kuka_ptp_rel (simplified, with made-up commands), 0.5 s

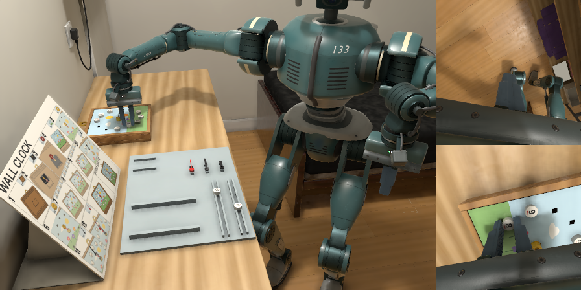R joints 107 103 -109 97 -94 89 -41, 301 -580 59, -1 0 -100, 60 -80 0, 18. L joints 96 59 -86 111 97 -97 -132, 421 260 148, -1 0 -100, -8 -100 0, 0. Torso joints 321. Base. Camera 1197 288 690, -74 -43 -52, -48 87 -3

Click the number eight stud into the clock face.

R: PTP_REL {A1 -0.33, A2 0.21, A3 -0.41, A4 0.24, A5 -0.22, A6 -1.12, A7 0.10}
R: GRIP(0.0)
